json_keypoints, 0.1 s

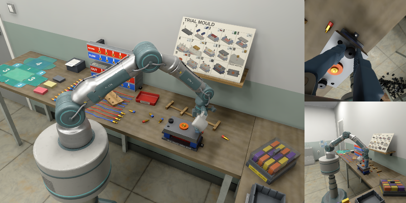R 558 -374 120, -7 -5 -100, -79 -61 9, 27. Camera -377 -811 1059, 62 51 -60, 65 -76 2
{"arm": {"points": [565.7, -367.9, 239.5, 576.1, -359.8, 117.9, 539.0, -388.3, 121.9]}}

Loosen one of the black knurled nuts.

{"arm": {"points": [562.7, -367.9, 240.0, 579.1, -356.4, 117.8, 531.0, -393.2, 123.1]}}
